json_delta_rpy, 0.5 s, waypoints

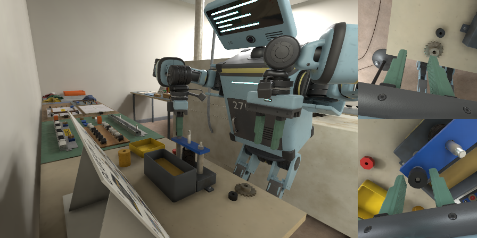R 472 -65 157, 0 1 -100, 50 86 0, 36. L 437 256 208, 1 -1 -100, 1 -100 1, 32. Base. Camera 873 472 369, -58 -78 -24, -80 59 2

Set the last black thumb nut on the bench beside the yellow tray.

{"right": {"position": {"x": 0.1, "y": 0.1, "z": -0.1}, "rotation": {"roll": -0.5, "pitch": 0.0, "yaw": -65.5}}, "left": {"position": {"x": 0.0, "y": 0.0, "z": 0.1}}, "base": {"forward": 0.0, "left": -0.1, "turn_left": 0.0}}
